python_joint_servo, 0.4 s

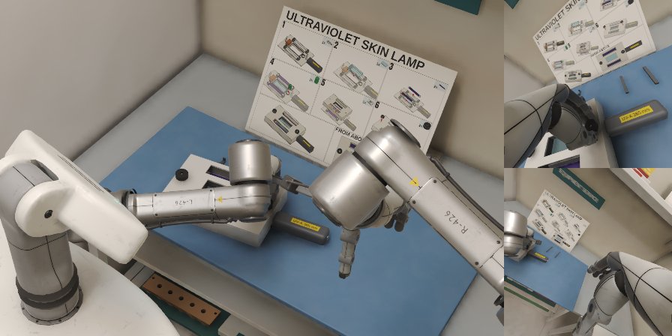R joints 73 64 -39 130 -109 102 -107, 488 -170 368, 0 0 -100, 100 0 0, 104, tips 9 -10 133, 25 112 135, 7 113 135, -11 113 131. L joints 40 24 -46 93 10 -93 76, 700 150 73, -1 0 -100, -91 -41 0, 21, tips 15 -31 135, 26 -68 136, 7 -69 136, -11 -43 71. Torso joints 816. Base. Camera -280 -513 1315, 58 42 -70, 60 -80 2
right.servo_j([1.273, 1.124, -0.685, 2.263, -1.898, 1.774, -1.862])
right.gripper.move(0.104)
right.move_thumb(0.009, -0.010, 0.133)
right.move_index(0.025, 0.112, 0.135)
right.move_middle(0.007, 0.113, 0.135)
right.move_ring(-0.011, 0.113, 0.131)
left.servo_j([0.704, 0.423, -0.804, 1.622, 0.174, -1.624, 1.319])
left.gripper.move(0.021)
left.move_thumb(0.015, -0.031, 0.135)
left.move_index(0.026, -0.068, 0.136)
left.move_middle(0.007, -0.069, 0.136)
left.move_ring(-0.011, -0.043, 0.071)
torso.move(0.816)
base.move(0.000, 0.000, 0.000)

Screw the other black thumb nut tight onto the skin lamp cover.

right.servo_j([1.273, 1.123, -0.686, 2.263, -1.899, 1.774, -1.862])
left.servo_j([0.698, 0.483, -0.828, 1.664, 0.231, -1.520, 1.222])
left.gripper.move(0.003)
left.move_thumb(0.018, -0.064, 0.121)
left.move_index(0.024, -0.054, 0.130)
left.move_middle(0.006, -0.053, 0.128)
left.move_ring(-0.011, -0.043, 0.068)
